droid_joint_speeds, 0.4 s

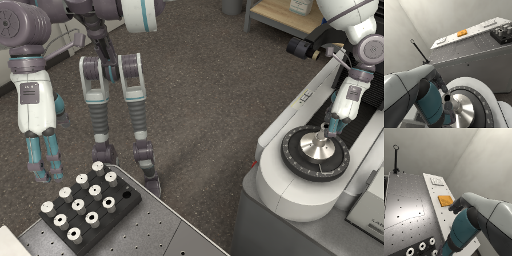R joints 126 30 -80 112 -109 96 -100, 658 27 386, 0 0 -100, 100 0 0, 119, tips 21 -14 152, 30 130 154, 6 130 155. L joints 19 123 -45 90 4 43 97, 478 739 162, -7 -12 -99, -94 35 2, 16, tips 25 -33 134, 26 -82 136, 9 -56 79. Torso joints 494. Camera 1119 282 954, -65 4 -76, 8 100 -1

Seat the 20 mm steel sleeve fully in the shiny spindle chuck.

[0.00, -0.01, 0.00, -0.01, 0.00, 0.00, 0.00, 0.00, 0.000, 0.000, 0.000, 0.000, 0.000, 0.000, 0.000, 0.000, 0.000, -0.01, -0.10, 0.00, -0.01, -0.04, -0.06, -0.02, 0.99, 0.000, 0.000, 0.000, 0.000, 0.000, 0.000, 0.000, 0.000, 0.000, 0.000]
